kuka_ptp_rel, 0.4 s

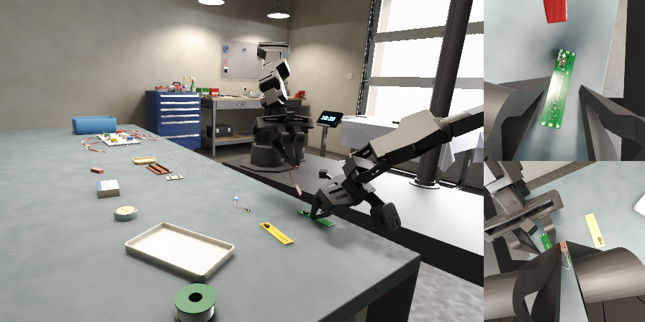R joints 43 8 104 29 39 130, 373 -95 130, 18 58 -80, 97 -26 3, 7. L joints 55 35 84 34 39 120, 329 -42 13, -4 -56 -83, -100 4 1, 36. Camera 870 294 295, -64 -72 -26, -75 66 4

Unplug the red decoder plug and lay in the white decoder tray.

R: PTP_REL {A1 -7.41, A2 7.49, A3 -10.27, A4 -1.16, A5 1.36, A6 3.60}
R: GRIP(2.6)
L: PTP_REL {A1 -1.85, A2 -8.27, A3 1.98, A4 -2.28, A5 4.67, A6 2.59}
L: GRIP(45.8)
